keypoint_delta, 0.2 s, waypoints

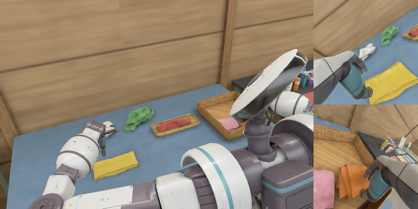R 610 1020 1374, 0 100 -2, 46 1 89, 42, tips 21 27 153, 30 89 155, 6 89 155. L -339 927 1008, 0 100 1, 38 1 -92, 59, tips 21 -18 153, 30 -98 155, 6 -98 155. Base. Camera 1898, -2 55 84, 100 4 0

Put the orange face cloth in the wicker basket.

R500501497489500501509500499t500500500i500500500m500500500 L500500500502500496498500504t500500500i500500500m500500500 B500500500
